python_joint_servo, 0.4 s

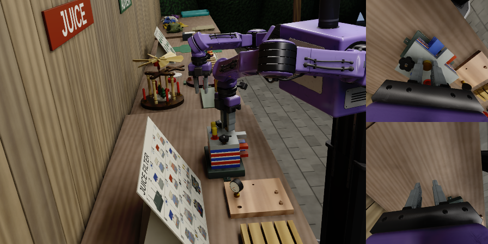R joints 127 106 57 126 -55 -122 5, 351 -435 1031, -1 0 -100, -86 51 0, 30. L joints 104 -2 72 96 79 83 -97, 362 -111 992, 0 0 -100, -23 97 0, 23. Torso joints 830. Base. Camera 817 1016 1548, -23 -89 -40, -96 28 -8
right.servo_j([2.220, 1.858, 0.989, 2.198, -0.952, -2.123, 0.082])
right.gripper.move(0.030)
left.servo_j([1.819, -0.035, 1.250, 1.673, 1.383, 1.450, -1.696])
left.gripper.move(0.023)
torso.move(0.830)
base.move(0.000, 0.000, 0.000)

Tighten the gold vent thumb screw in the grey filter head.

right.servo_j([2.220, 1.855, 0.988, 2.197, -0.952, -2.121, 0.082])
left.servo_j([1.852, -0.047, 1.222, 1.667, 1.435, 1.417, -2.708])
left.gripper.move(0.000)
